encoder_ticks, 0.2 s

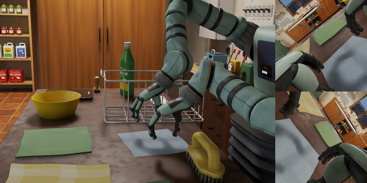R joints 122 31 -119 106 76 -60 120, 510 -13 56, 4 -10 -99, 98 18 2, 48, tips 13 9 104, 18 69 105, 3 70 105. L joints 56 51 -48 124 69 -106 114, 485 127 57, 4 -15 -99, -99 -10 -3, 48, tips 12 -9 105, 18 -69 105, 4 -70 105. Torso joints 241. Camera 690 910 370, -16 -96 -24, -99 15 2
3432,2406,697,3250,2918,1366,3417,48,13,9,104,18,69,105,3,70,105,2680,2631,1497,3462,2836,840,3346,48,12,-9,105,18,-69,105,4,-70,105,241

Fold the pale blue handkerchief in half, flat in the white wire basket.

3432,2406,697,3250,2918,1366,3417,48,12,9,105,18,70,106,3,69,105,2679,2632,1498,3465,2837,839,3347,48,12,-9,105,18,-70,106,4,-70,105,241
